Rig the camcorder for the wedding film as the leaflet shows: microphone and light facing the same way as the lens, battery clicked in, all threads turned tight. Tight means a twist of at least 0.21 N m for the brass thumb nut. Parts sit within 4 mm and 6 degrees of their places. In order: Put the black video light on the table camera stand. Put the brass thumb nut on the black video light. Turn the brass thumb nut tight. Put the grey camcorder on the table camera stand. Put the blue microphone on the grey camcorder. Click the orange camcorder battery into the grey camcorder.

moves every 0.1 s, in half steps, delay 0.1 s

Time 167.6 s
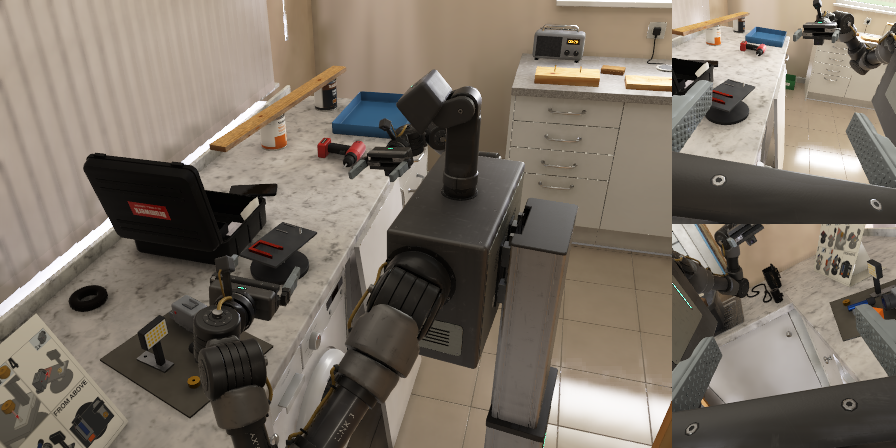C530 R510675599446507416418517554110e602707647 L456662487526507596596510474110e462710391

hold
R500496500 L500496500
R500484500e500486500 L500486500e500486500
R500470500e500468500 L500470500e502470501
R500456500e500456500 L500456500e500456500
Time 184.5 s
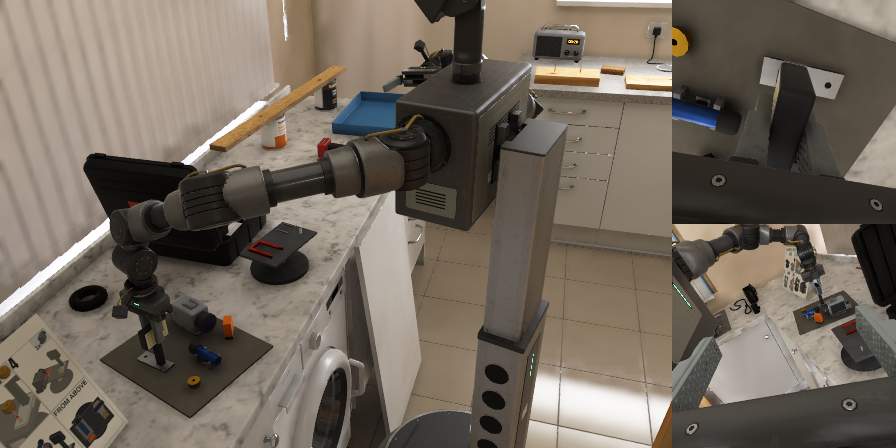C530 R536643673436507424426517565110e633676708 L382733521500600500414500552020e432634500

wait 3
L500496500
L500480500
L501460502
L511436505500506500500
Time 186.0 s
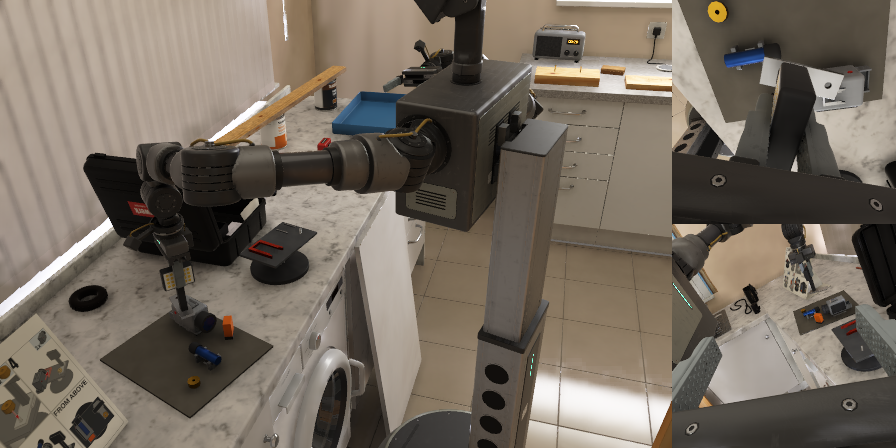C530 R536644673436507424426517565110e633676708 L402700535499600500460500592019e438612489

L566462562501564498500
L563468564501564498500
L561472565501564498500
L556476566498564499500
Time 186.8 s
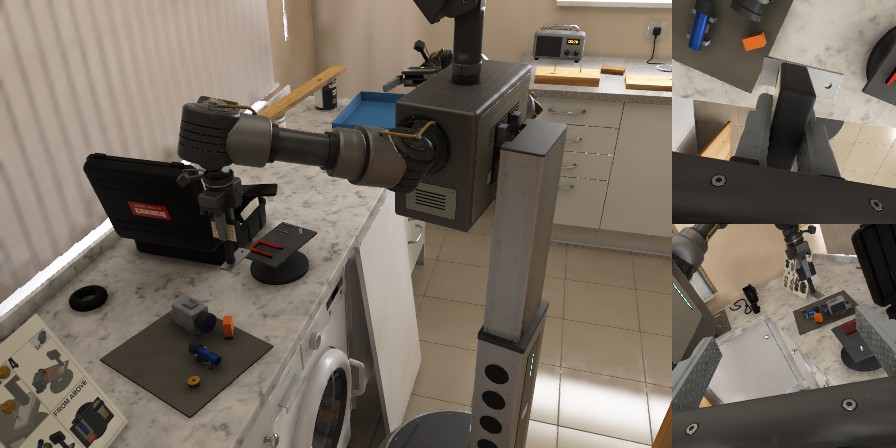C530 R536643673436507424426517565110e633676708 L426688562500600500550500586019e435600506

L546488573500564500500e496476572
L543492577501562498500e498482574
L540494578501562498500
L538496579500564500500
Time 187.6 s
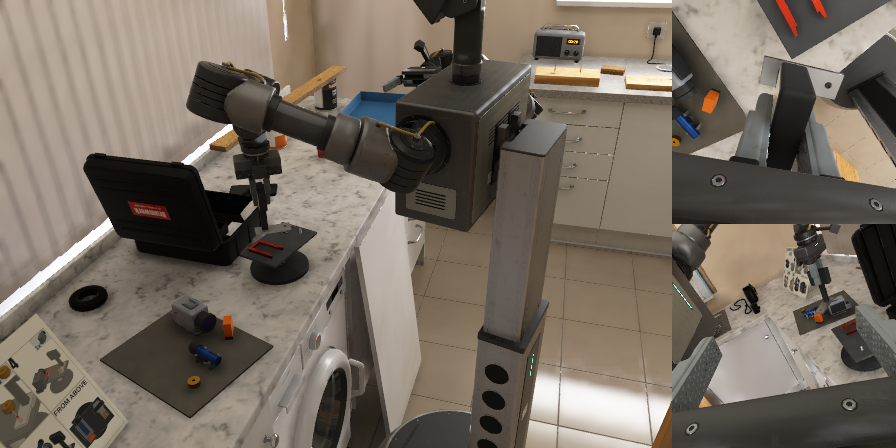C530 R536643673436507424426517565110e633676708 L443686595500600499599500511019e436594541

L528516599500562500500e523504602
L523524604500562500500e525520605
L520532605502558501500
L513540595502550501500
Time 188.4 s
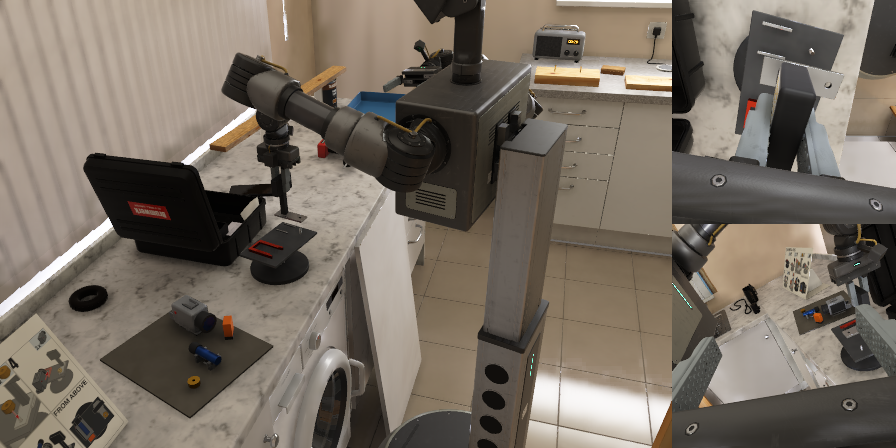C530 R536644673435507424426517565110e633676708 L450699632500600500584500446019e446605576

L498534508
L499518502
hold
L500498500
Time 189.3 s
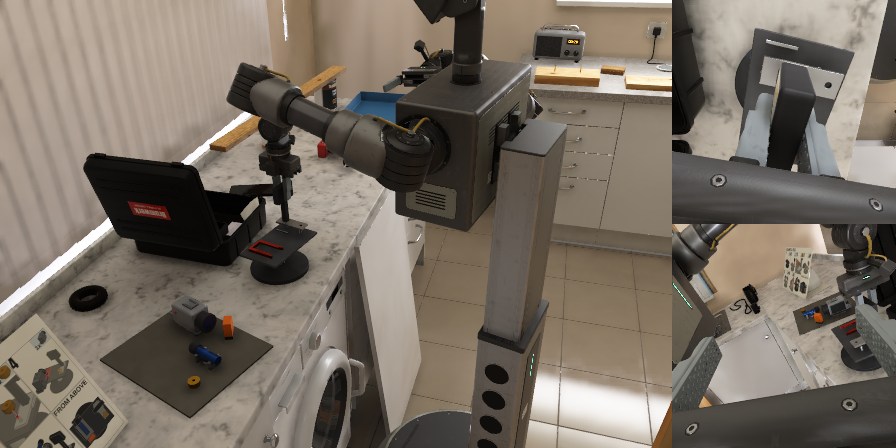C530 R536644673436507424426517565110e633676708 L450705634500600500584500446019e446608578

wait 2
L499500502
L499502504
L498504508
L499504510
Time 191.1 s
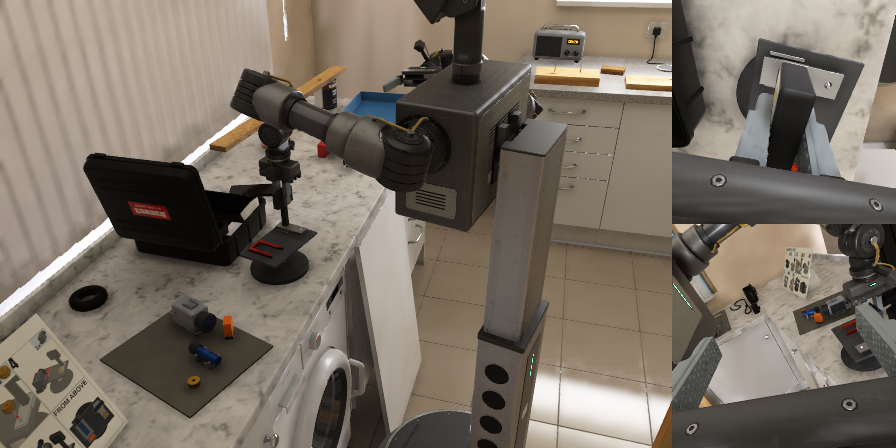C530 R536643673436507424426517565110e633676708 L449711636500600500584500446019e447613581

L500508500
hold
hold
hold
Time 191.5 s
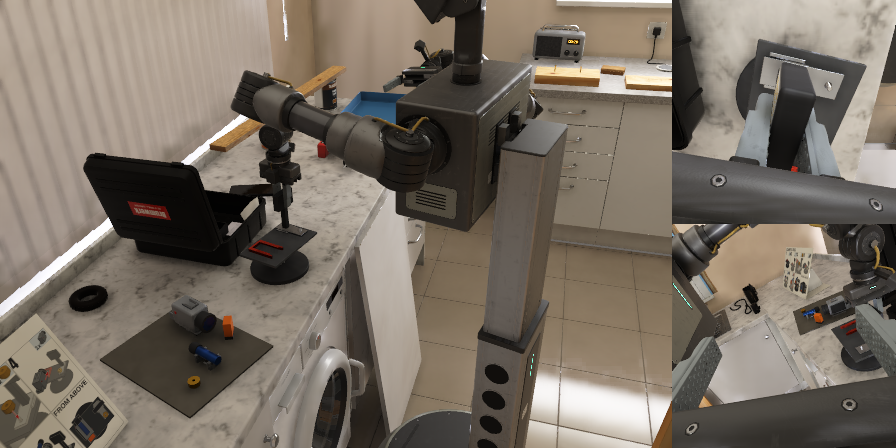C530 R537643673435507424426517565110e633676708 L449712636500600500584500446019e447614581

L498500499
hold
hold
L500500500
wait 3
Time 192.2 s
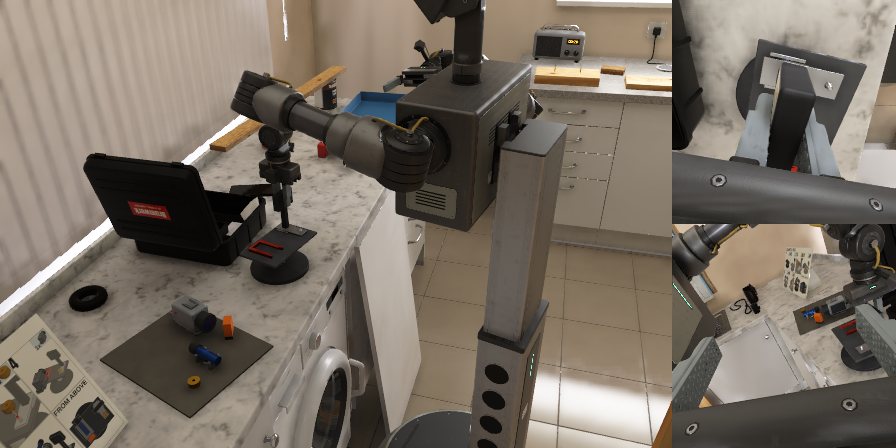C530 R536643673436507424426517565110e633676708 L449712636500600500584500446019e447614581

hold
L500500500500500500516
hold
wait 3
L501488498
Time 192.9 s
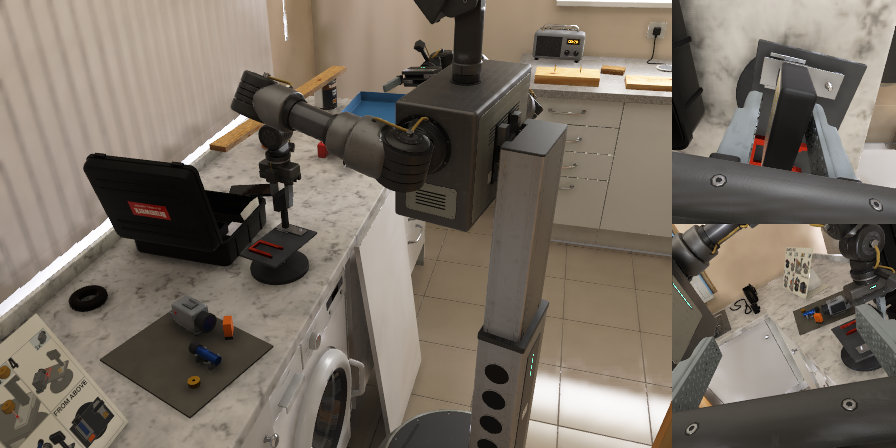C530 R536643673436507424426517565110e633676708 L449712637500600500584500446035e447614581

L501468498500500500504
L501438498
L501412496
L506412471499492502500
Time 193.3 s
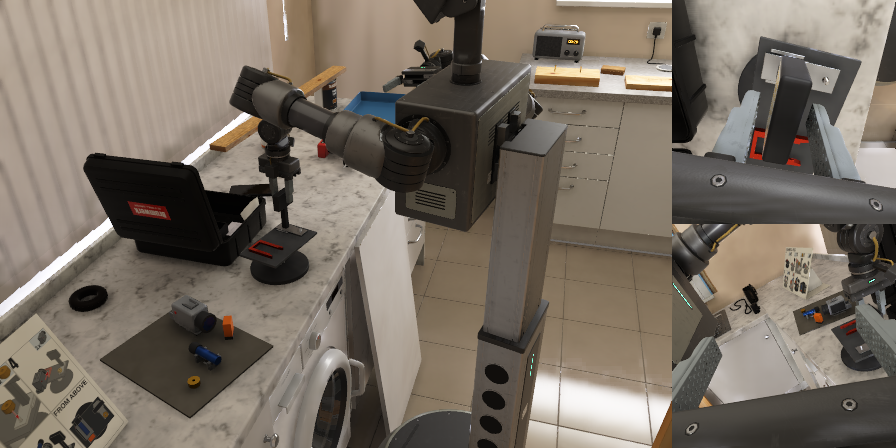C530 R536644673436507424426517565110e633676708 L449703636500600500584500446039e448606579

L516438430498482501500
L517466395496466501500
L511488379495450503500
L506504377496440505500
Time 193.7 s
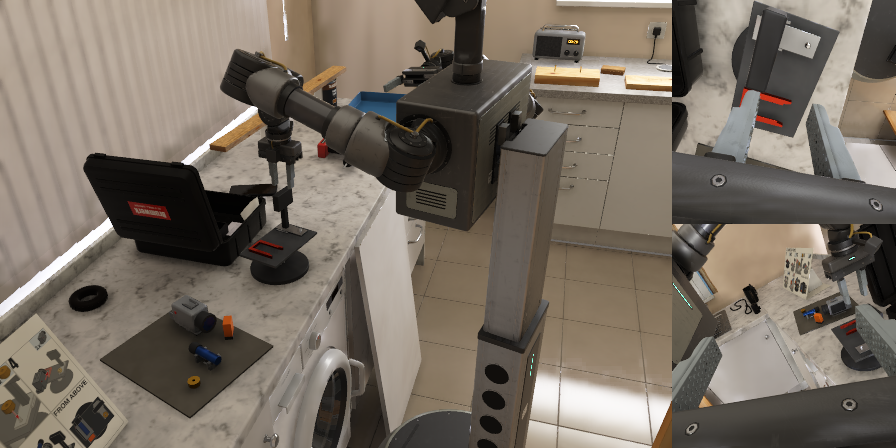C530 R537644673436507424426517565110e633676708 L452692621498600499592501462039e442599564

L501512386496438505500e470500423
L499514394494436507500
L495514401494436507500e484492437
L491518406496436507500e490490441
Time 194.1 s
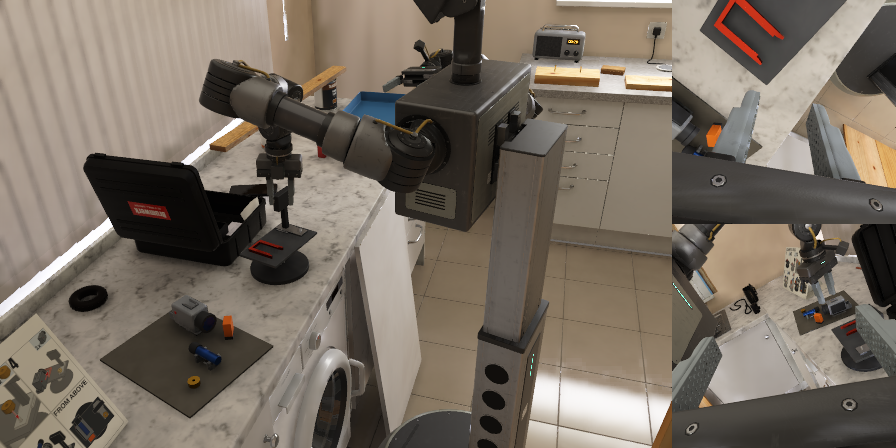C530 R536643673436507424426517565110e633676708 L452694598495600495600505505039e436598549

L487518407498436508500e490496441
L484518410499436510500e488506440
L481520412499436510500
L480522417499438510500
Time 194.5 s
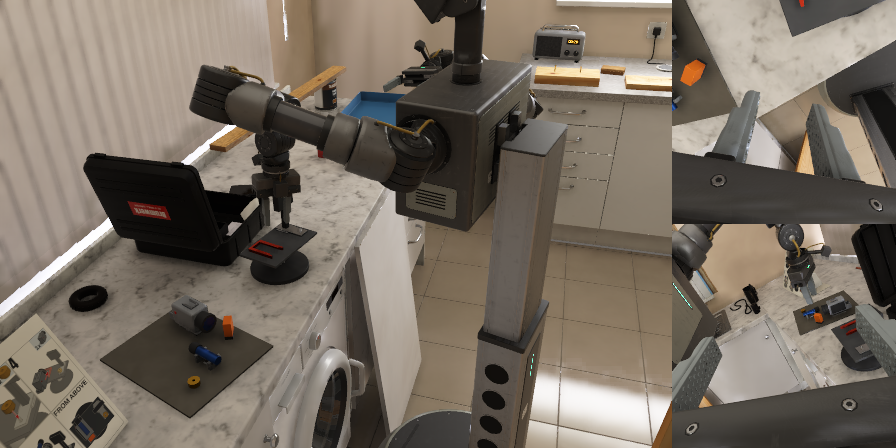C530 R536643673436507424426517565110e633676708 L449698579492599491586512549039e434599535

L477522421499438510500
L475522420499438512500
L472522422500436515500
L470522423500438515500e497516443
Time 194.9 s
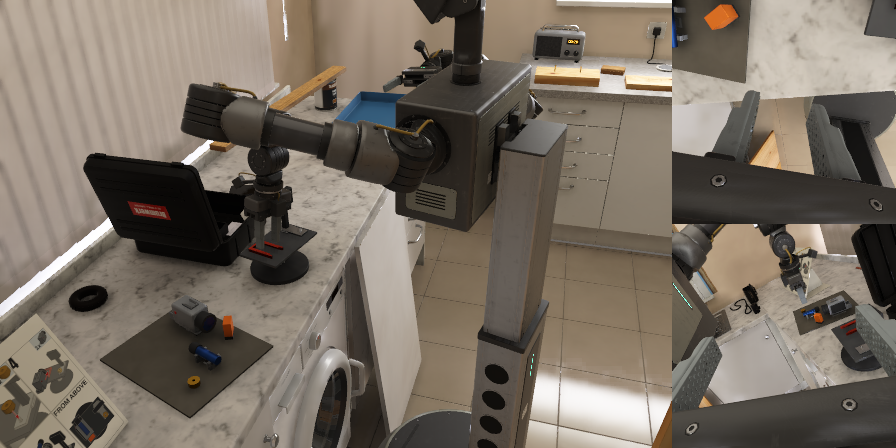C530 R536643673436507424426517565110e633676708 L444702563489599486555517581039e432604523

L468526422500438515500e498516439
L465526424502438515500e501518436
L463528425504438516500
L461528425503438518500
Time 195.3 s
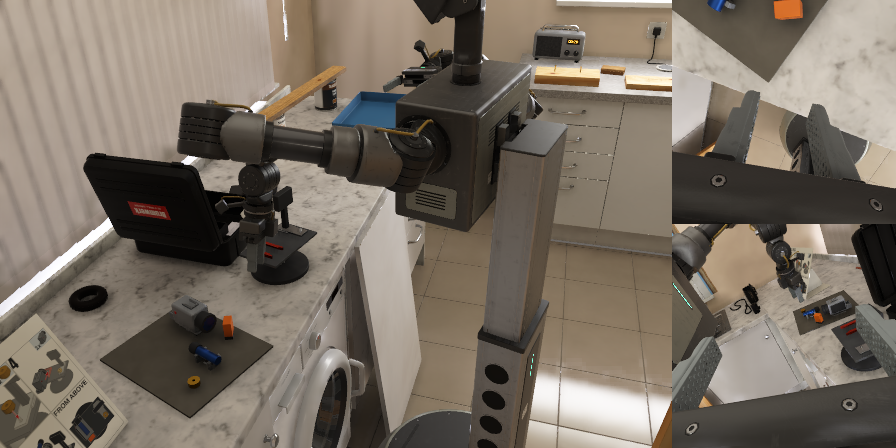C530 R536643673436507424426517565110e633676708 L437708547486597482512519597039e432608509

L459532424503440518500
L453534422503440518500
L449538423505440518500
L443542422505440520500
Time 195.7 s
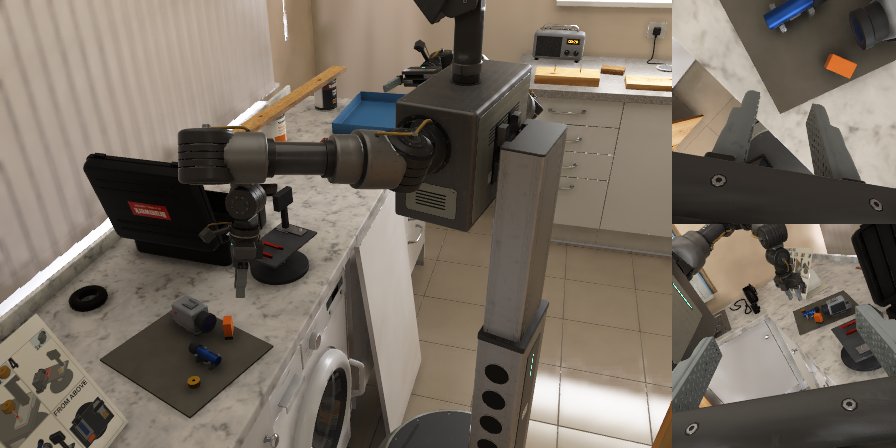C530 R536643673435507424426517565110e633676708 L428714531483596478467515593039e435615495

L439548421505440520500
L438552426505444520500
L439556431505450518500e513548460
L445556443504464514500e514552465
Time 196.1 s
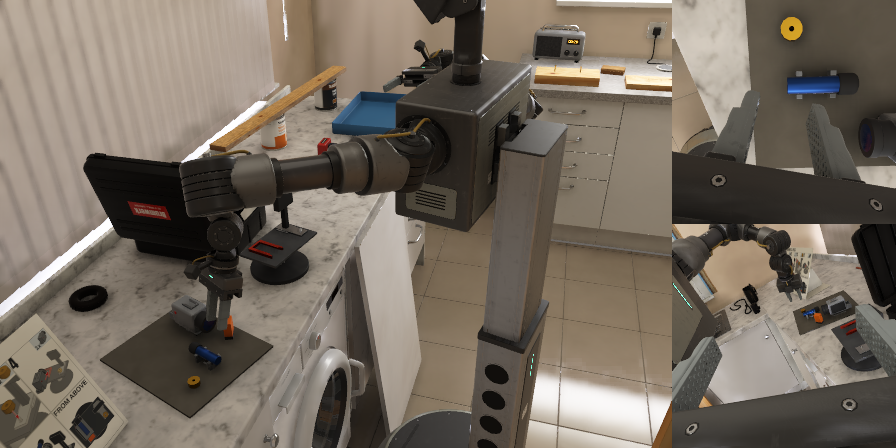C530 R536643673435507424426517565110e633676708 L416725515480594474430505571039e438624485

Re500502500 L455554454504480509500e511550474
L467548470501492504500e507544483
L480538484e502530492
L490526493e501518498
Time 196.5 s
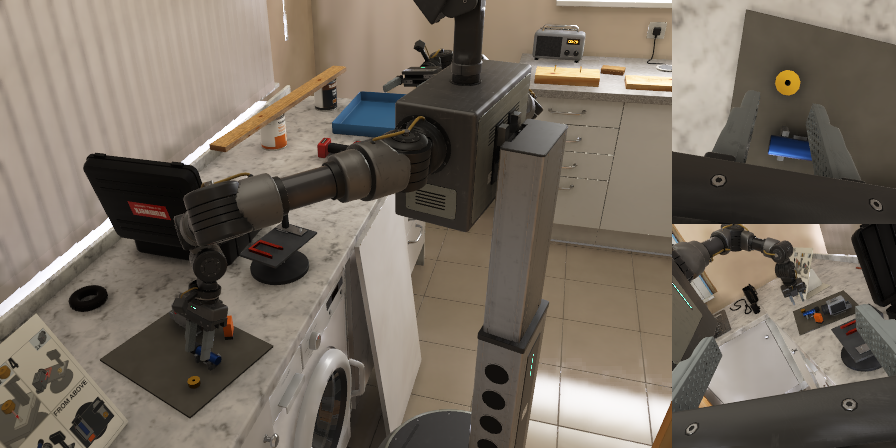C530 R536643673435507424426517565110e633677708 L407736506479594472420500560039e439633481

hold
hold
hold
hold
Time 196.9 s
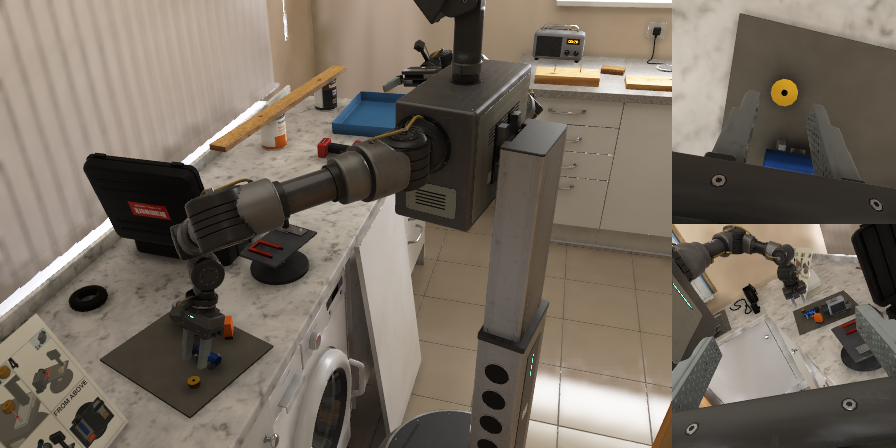C530 R536643673436507424426517565110e633676708 L406738505479594473421500561039e439634481

hold
hold
L501500502
hold
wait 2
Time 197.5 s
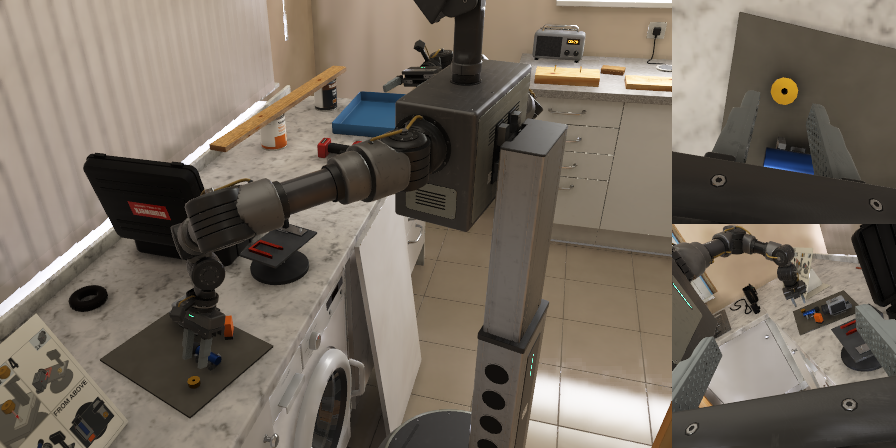C530 R536643673436507424426517565110e633676708 L406738506479594473421500561039e439634482

L497520497500498500500e500516500
L493538496502496501500e501532502
L492550492
L491552489
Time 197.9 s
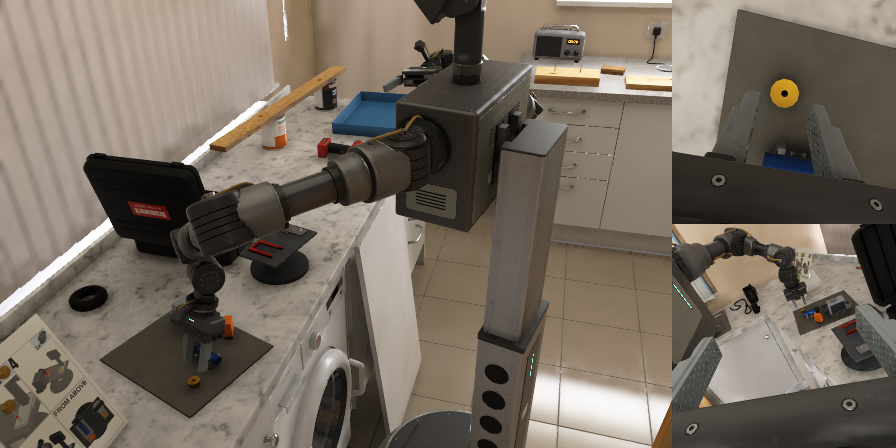C530 R536643673435507424426517565110e633676708 L405743505479594473420500559039e439639482

L493544490
L495530495500500500484
L499516498
hold
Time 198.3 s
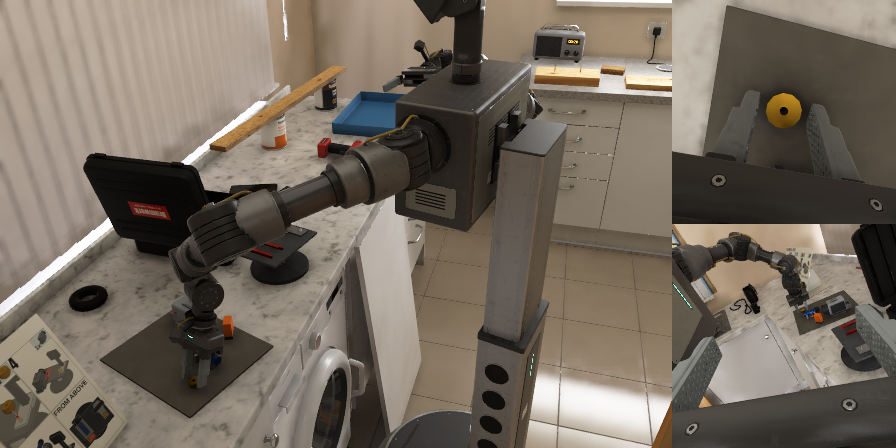C530 R536643673435507424426517565110e633676708 L404751503480594473420500559039e439643484

hold
L500498500500500500495
hold
L500496500
L502480501
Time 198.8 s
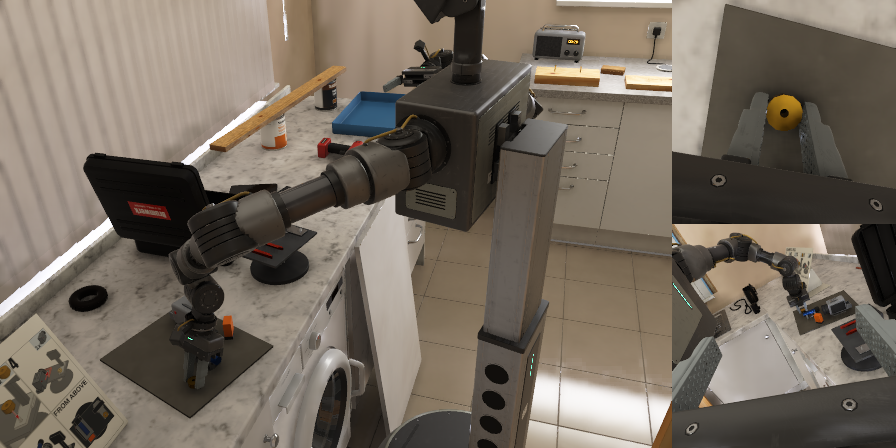C530 R536643673436507424426517565110e633676708 L404751503480594473420500559027e439642484

L503460505
L509438519500502500500
L521426537500504500500
L534422564500510500500
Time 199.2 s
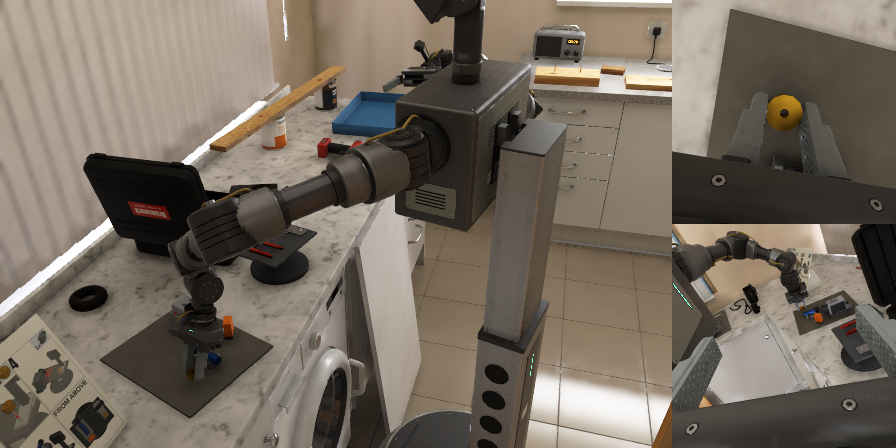C530 R536643673436507424426517565110e633676708 L405742506479594473420499560027e439637482

L544428587501514498500e479464538
L550442603499516498500e466464567
Re500496500 L553452608499518498500e463458587
L554462611501520498500e465450602
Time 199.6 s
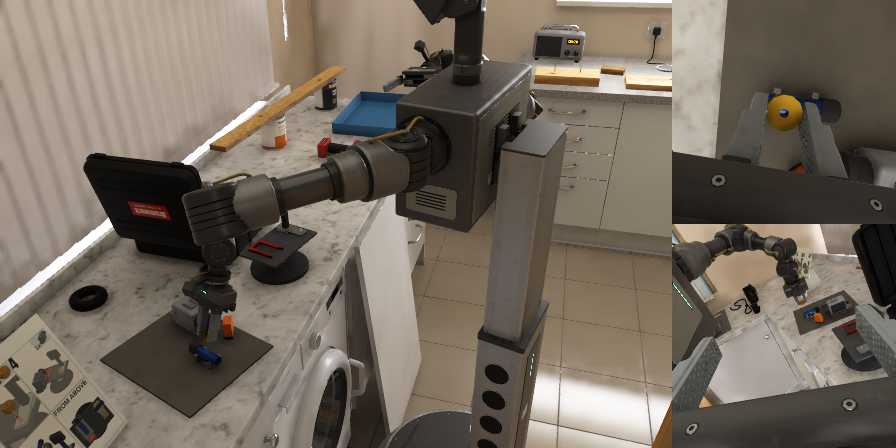C530 R536643673436507424426517565110e633676708 L414728524477594476427499568027e434630493

L556466611501520498500e468452612
L558470612501522498500e476452628
L557474614501522498500e484462631
L556480611501522498500e495468629
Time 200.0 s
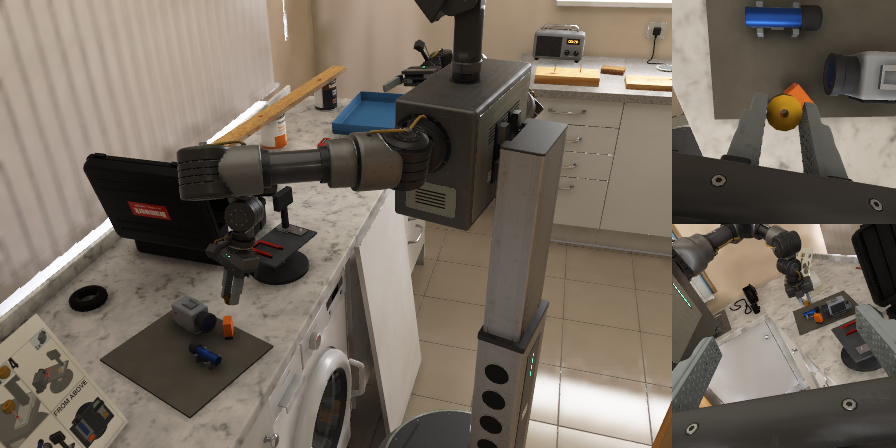C530 R536644673436507424426517565110e633676708 L426722547474594480438500578027e429620518

L557480616501524498500e506464641
L557486616500524500500e514472641
L555486615500522500500e522484629
L555490615500522500500e534478628
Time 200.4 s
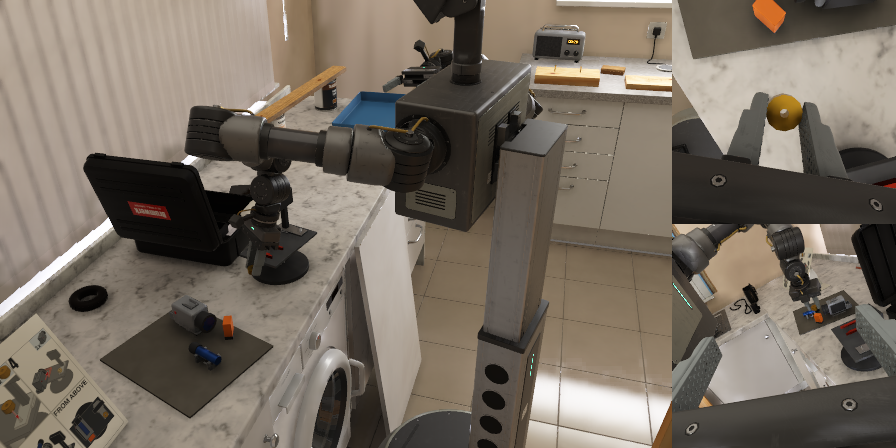C530 R536643673436507424426517565110e633676708 L437718570471594484451500587027e431615546

L553492615500522500500e545474627
L550494616500522500500e550484618
L552496617500520500500
L552502617501518502500
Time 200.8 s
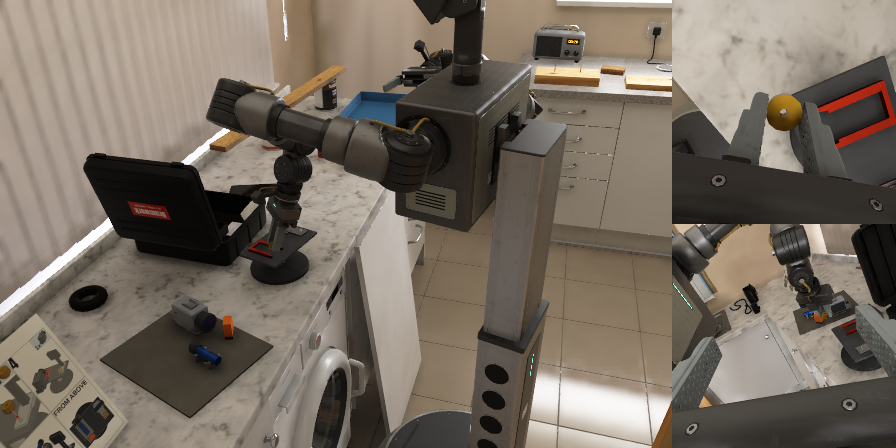C530 R536643673436507424426517565110e633676708 L448717595469594488466501594027e441612571

L546506611501516502500
L540510601500514500500
L535512591500512500500
L524516577e546518557
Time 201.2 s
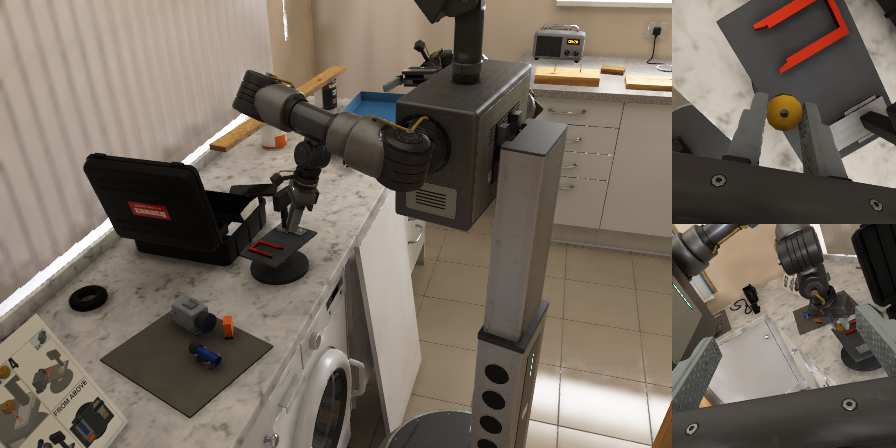C530 R536644673436507424426517565110e633676708 L457718617467594491476501597027e452616588

L514520560e537520544
L505522543502502501500e523522527
L499522527e514518516
L497514512e506514508
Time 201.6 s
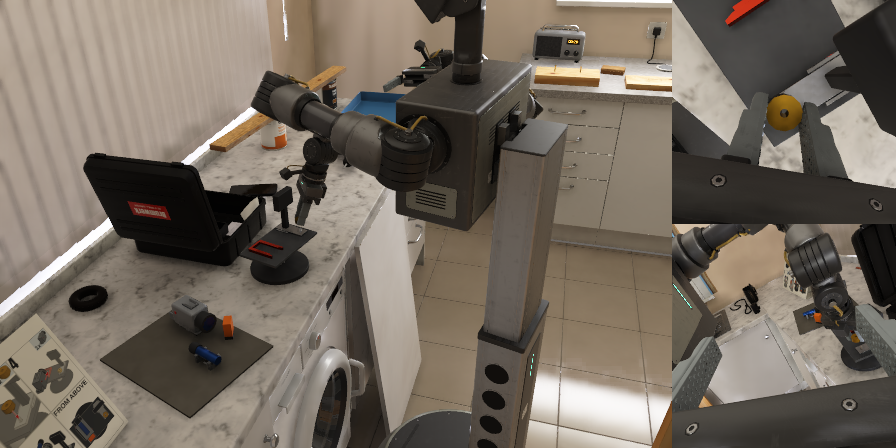C530 R536644673435507424426517565110e633676708 L460722629467594492478500598027e458620595

Le501506502
hold
hold
hold
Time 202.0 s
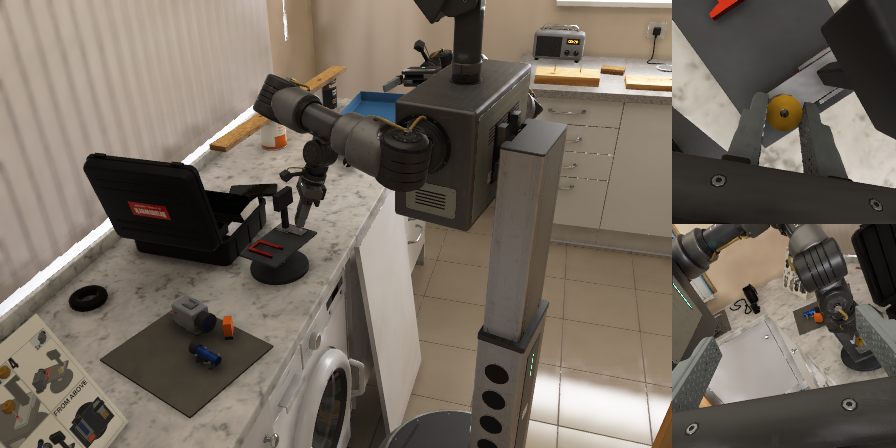C530 R536643673436507424426517565110e633676708 L460724630467594493479500598027e458621595

hold
L500502500
L498506499
L499508498498500501500
L501508498
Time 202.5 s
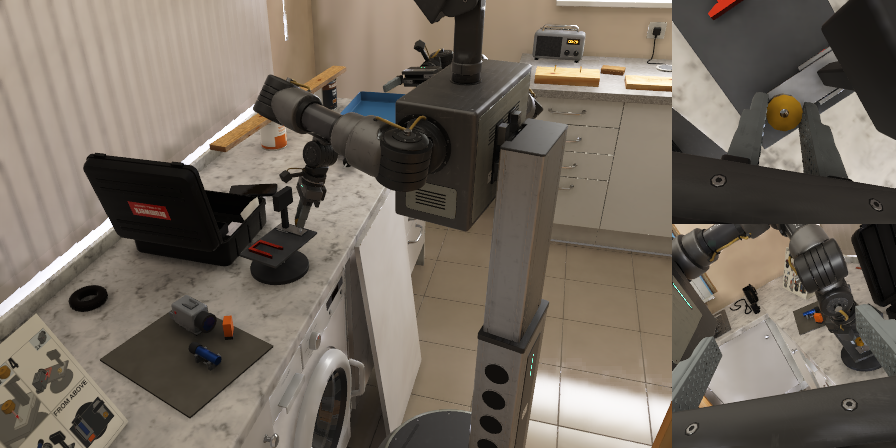C530 R536643673436507424426517565110e633676708 L459725630466594492479500598027e458622595

L501510498
L500510500
L500510500
L500510500
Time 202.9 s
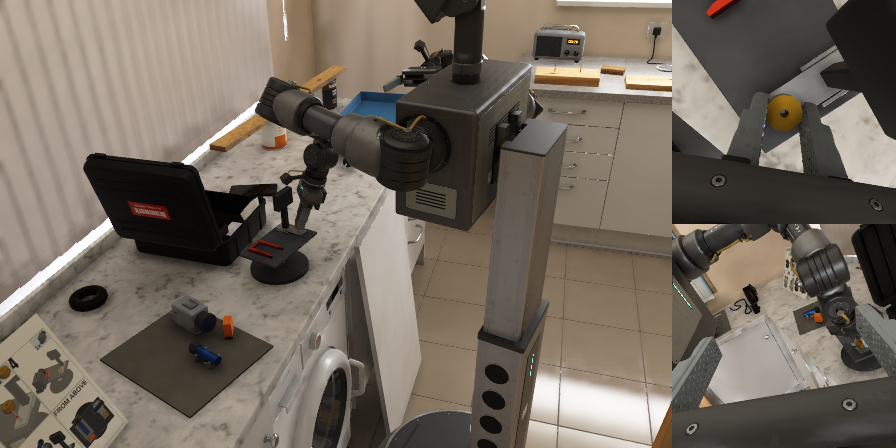C530 R536643673435507424426517565110e633676708 L459727630466594492479501598027e459623596

hold
L500502500
hold
hold
L501500498500514500500
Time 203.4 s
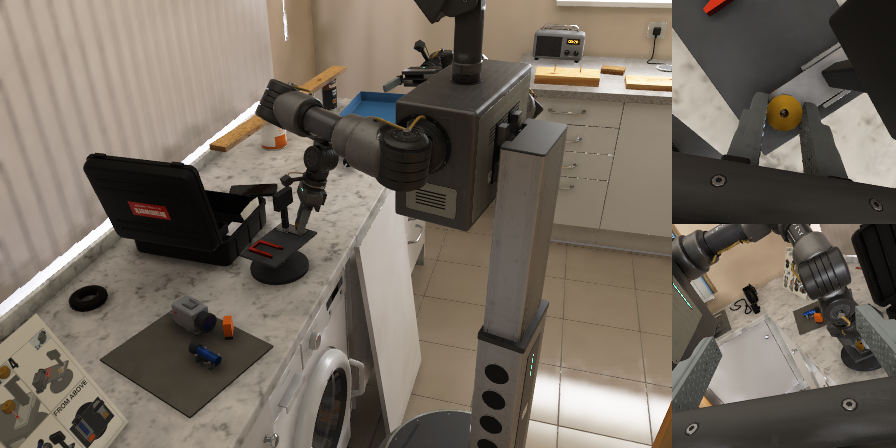C530 R536643673436507424426517565110e633676708 L459728630466594492479501598027e459624596

L500500500500532500500
L500500500501568498500e467498468
L499498502501602498500
L499498502500618500500
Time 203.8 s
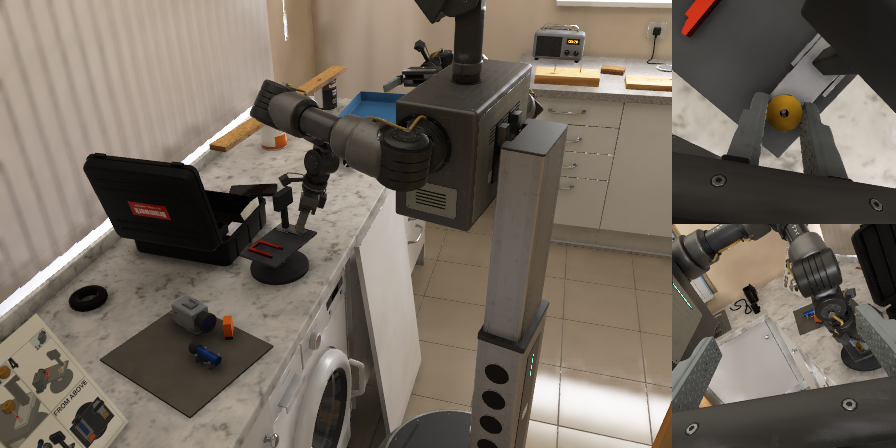C530 R537644673436507424426517565110e633676708 L460728630466594508523501597027e453623590

L500500500500624500500
L500500500498622499500e444484420
L500498500498614499500
L500498500499586502500
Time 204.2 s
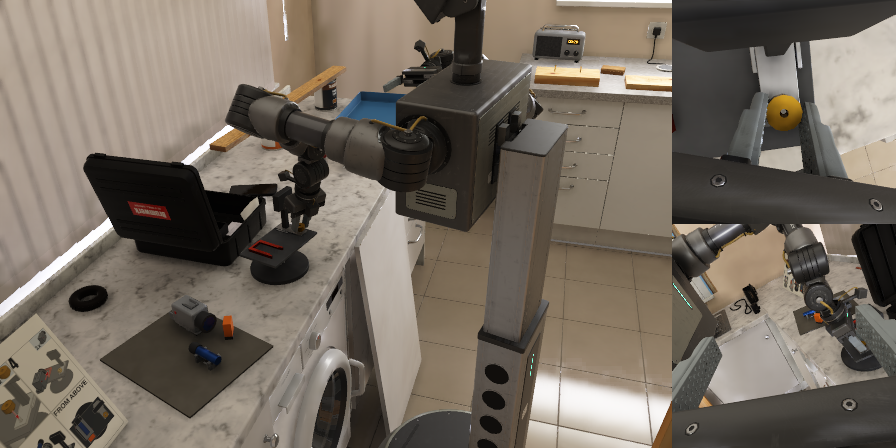C530 R536644673435507424426517565110e633676708 L460728630484594531589500545027e442620574

L500498500499552502510e475516457
L500498500500514500508e481528470
L498498499500480500500e491534487
L499500498500438500500e510532524
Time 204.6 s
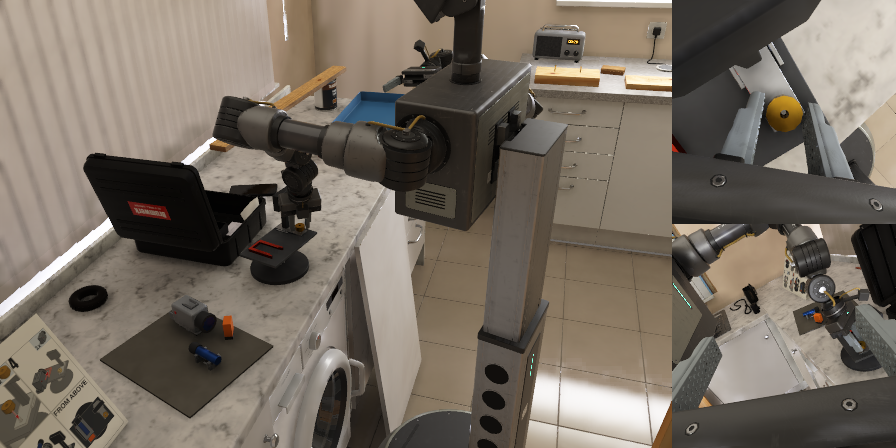C530 R536644673435507424426517565110e633676708 L460728630489594533595500530035e438625568

L501502498500404500500
L500502500499386502500
L499500502498382501500
L500500500498380499500e564502589
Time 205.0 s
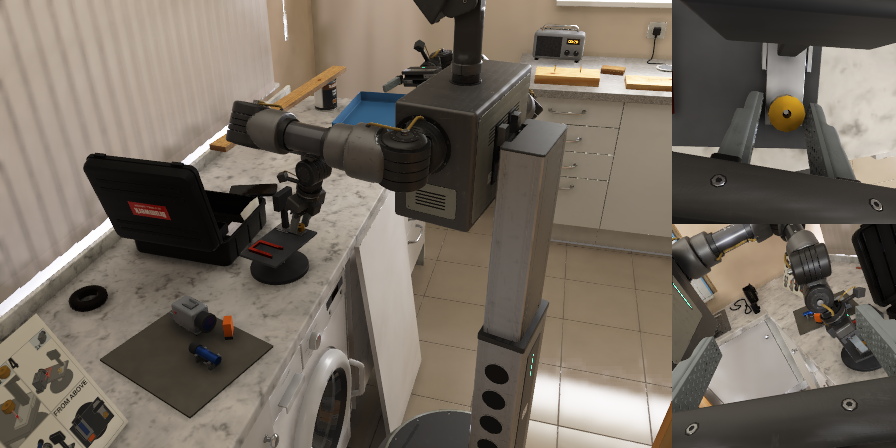C530 R536643673436507424426517565110e633676708 L459728630470594517550500587035e446629581

Re500500500 L501500496499378502500e568488582
L499498496499402502500
L501498496499436502488e535494537
L501500496500478500500
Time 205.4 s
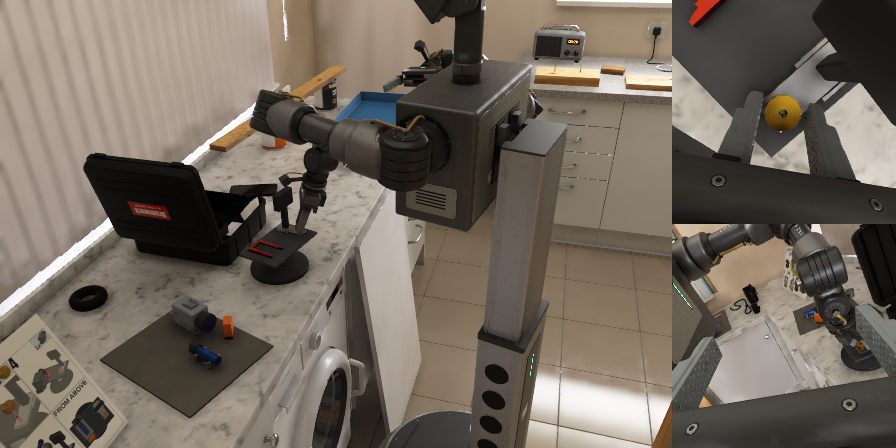C530 R536643673436507424426517565110e633676708 L460728630466594494484501599035e456628593

L500500500500512500500
L500502500498554499500
L500502500500594500500e470476467
L499502502500616500500
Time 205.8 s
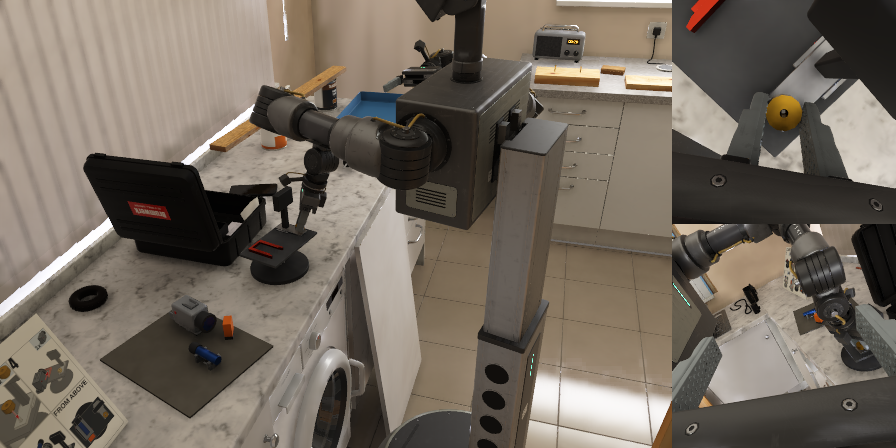C530 R536644673436507424426517565110e633676708 L459728630466594506517500598027e453624590

L500502500498622499495
L500502500498624499500e445478422
L500502500498620499500
L501500498499598502500
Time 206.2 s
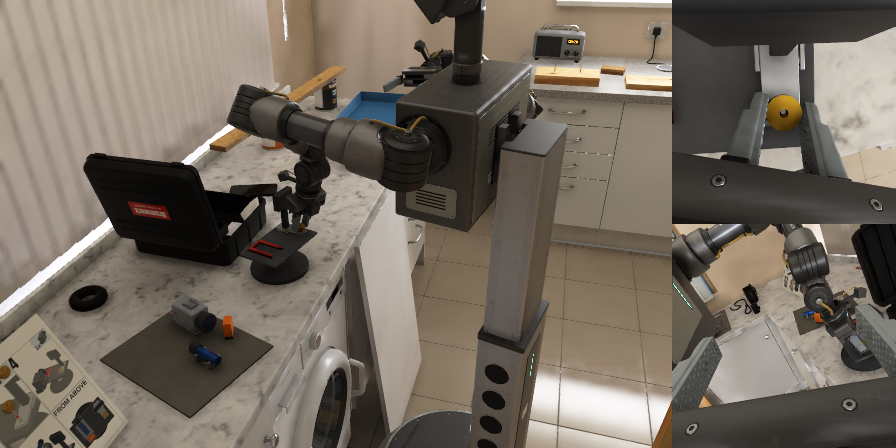C530 R536643673435507424426517565110e633676708 L460728630482594530586500551027e442620575

L501500498499566502510e469516448
L501500498499526502508
L499500498500492500500
L500500500500452500500e505532518
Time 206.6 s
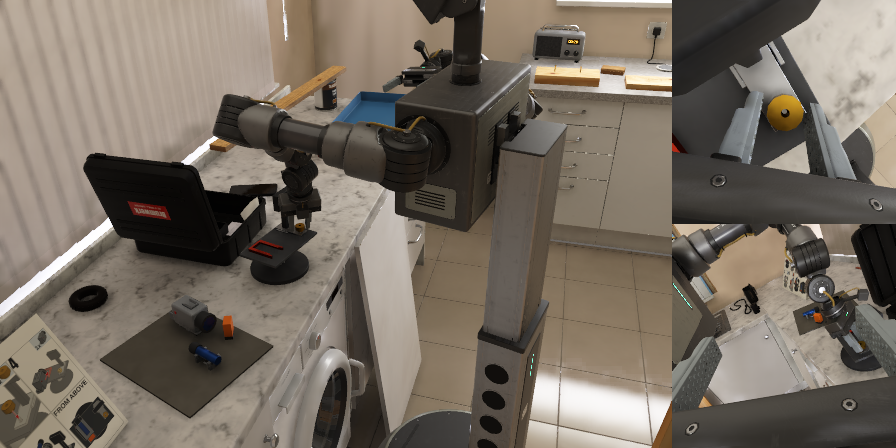C530 R536643673435507424426517565110e633676708 L460728630490594534596501528035e438622569

L500500500498414499500e516550538
L500500500498390499500
Re500500500 L498500499499382502500e555516586
L498500499499378502500e567496596
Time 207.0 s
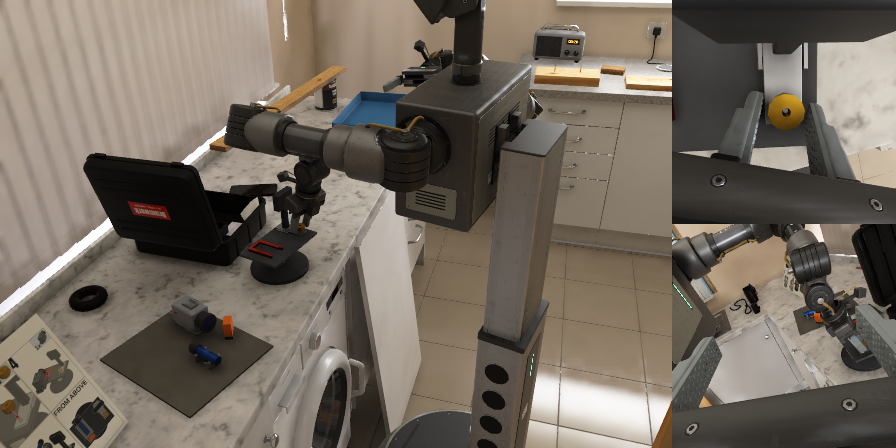C530 R536643673436507424426517565110e633676708 L459728630472594519555500583035e445629580

L500500500499378502500e571490589
L501498498499392502500e561490569
L501498496499424502500e540488542
L497498497499464502488
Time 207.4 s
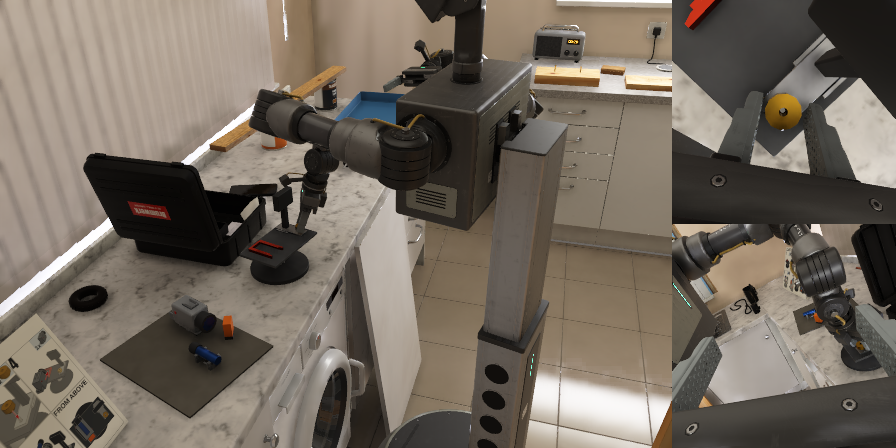C530 R537644673436507424426517565110e633676708 L460728630466594495486500599035e456627593

L496498499500502500500e507488506
L498500499500542500500e491480489
L500500500500584500500
L499500502498612499500
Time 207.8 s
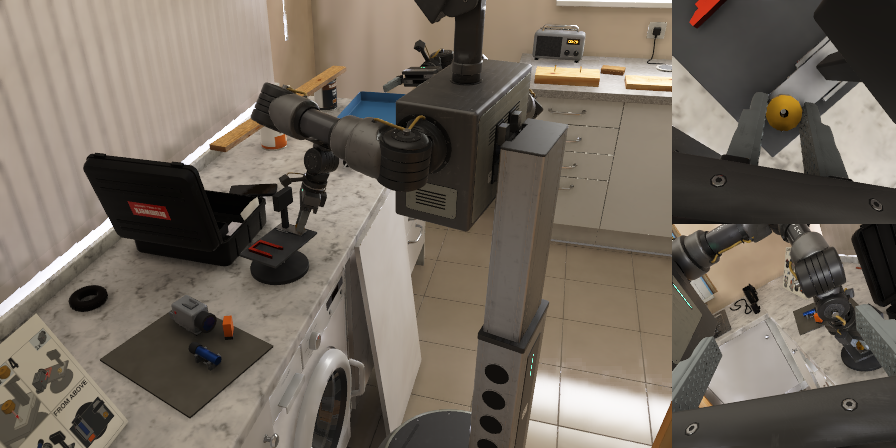C530 R537644673436507424426517565110e633677708 L459728630465594504511500599027e454624591

L500500500498622499494e448474435
L500500500500624500500
L500500500500620500500e448482421
L501500498498606501500
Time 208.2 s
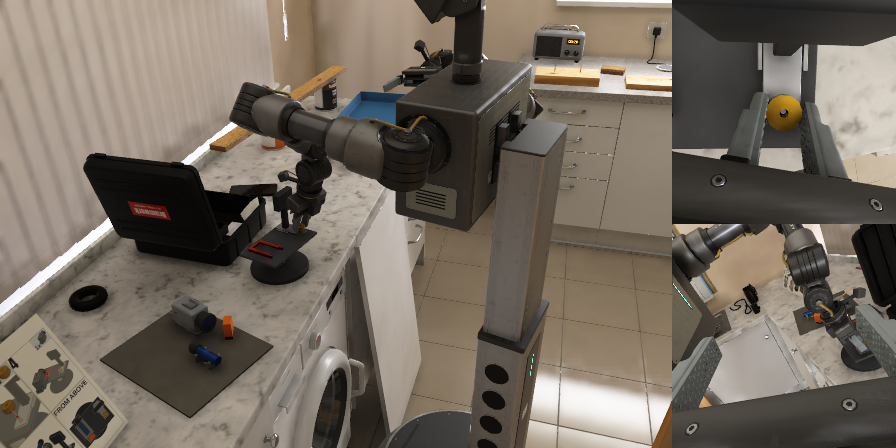C530 R536644673435507424426517565110e633676708 L460728630480594529583500556027e443620577

L501500498498574501500e466508443
L501500498499538502510e475526462
L499500498500502500508e486530482
L499500498500464500500e496544501
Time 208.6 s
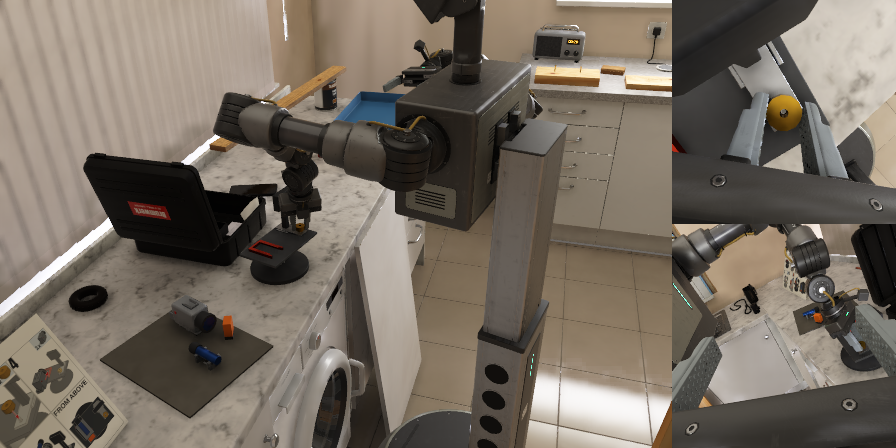C530 R536643673435507424426517565110e633676708 L460728630490594533596501526034e438623568

L499500498500424500500e509552526
L500500500500396500500
L499500502500382500500
L499500502498378501500e564502597
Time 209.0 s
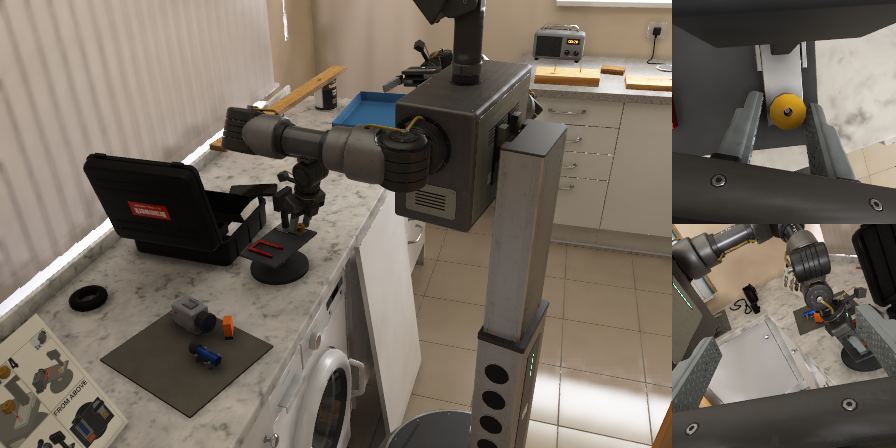C530 R536643673436507424426517565110e633676708 L459728630473594521561500579035e443631577

Re500498500 L501500498498378501500e574478598
L501498498499386502500e570472582
L501498498499416502500
L499498498499452502488
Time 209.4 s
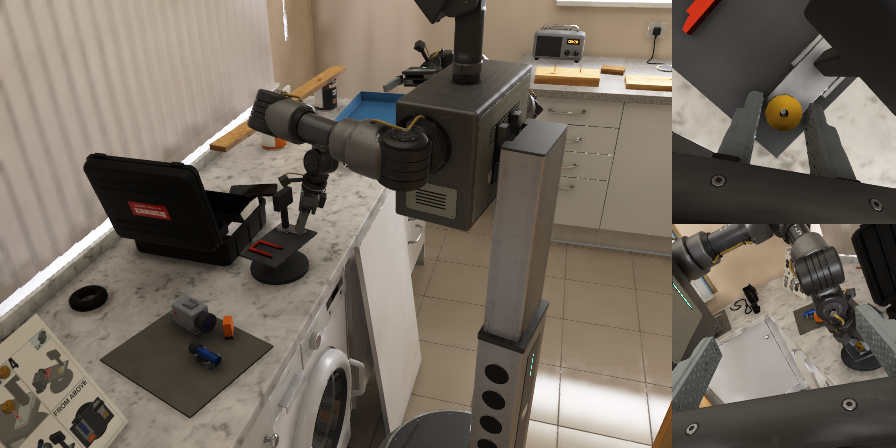C530 R537644673436507424426517565110e633676708 L460728630466594496489500599035e455627593

L499500498500492500500
L499500498500528500500
L500500500500572500500
L500500500500604500500e464470459
